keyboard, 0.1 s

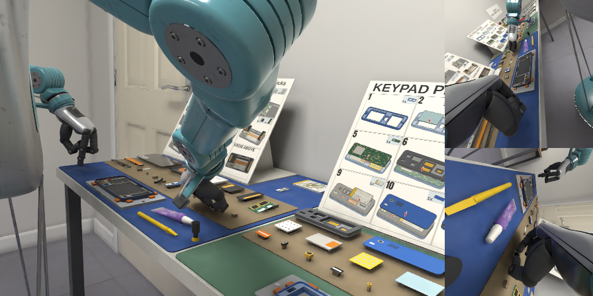R -3 246 663, 49 79 38, -60 -2 80, 3, tips 18 33 107, 19 58 108, 6 43 71. L -348 211 860, 0 100 0, -96 0 27, 0, tips 21 -45 80, 17 -48 125, 6 -44 74. Base. Camera 252, 1 19 98, 100 -4 0

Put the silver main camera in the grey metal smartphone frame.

R> x3
